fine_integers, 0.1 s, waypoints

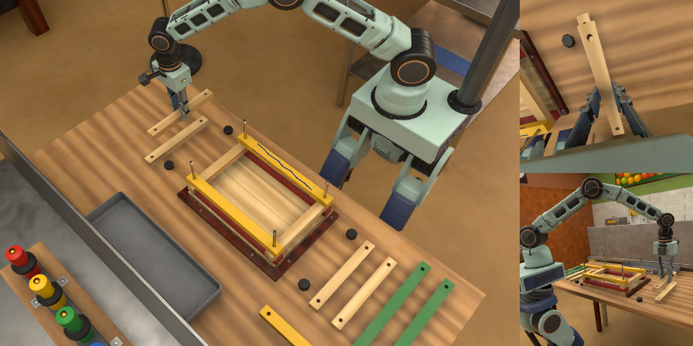R 392 -505 106, -1 1 -100, -1 -100 -1, 27. Base. Camera 940 347 1154, -42 -40 -81, -68 73 -1
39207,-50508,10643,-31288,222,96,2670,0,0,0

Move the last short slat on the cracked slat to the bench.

38641,-54734,7143,-31478,275,19,78,-44,-3,-1
